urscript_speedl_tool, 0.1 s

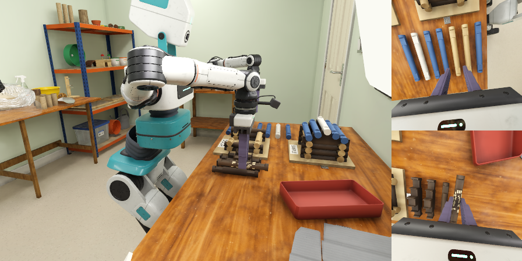R 144 336 736, 0 100 1, -31 1 -95, 23. L 297 297 1336, 0 100 0, -95 0 31, 40. Base. Camera 404, -1 29 96, 100 2 0

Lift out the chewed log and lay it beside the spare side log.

speedl(in_tool([-0.003, 0.011, 0.149, 0.00, 0.00, 0.00]), a=5) # right
rq_move(219) # right
speedl(in_tool([0.000, 0.000, 0.000, 0.00, 0.00, 0.00]), a=5) # left
rq_move(176) # left
set_base([0.000, 0.000, 0.00])
